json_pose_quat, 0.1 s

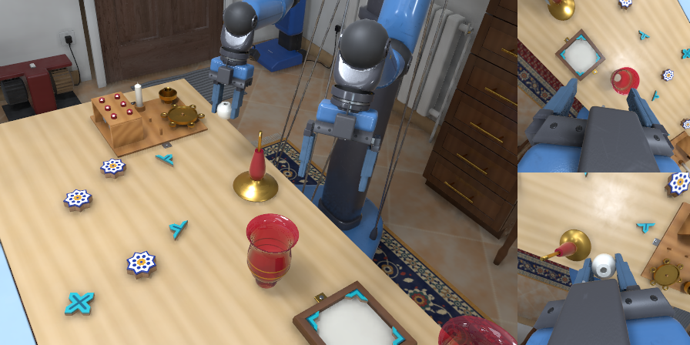R 443 35 186, 22 13 -97, 54 -84 1, 41. L 485 464 314, 26 22 -94, 64 -77 0, 94. Base. Camera 972 898 843, -46 -61 -64, -83 55 7
{"right": {"position": [0.443, 0.035, 0.186], "rotation": [0.034, -0.951, -0.279, -0.126], "gripper": 0.041}, "left": {"position": [0.485, 0.464, 0.314], "rotation": [0.060, -0.925, -0.337, -0.165], "gripper": 0.094}, "base": [0.000, 0.000, 0.000]}

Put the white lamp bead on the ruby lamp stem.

{"right": {"position": [0.429, 0.081, 0.205], "rotation": [0.043, -0.934, -0.333, -0.123], "gripper": 0.036}}
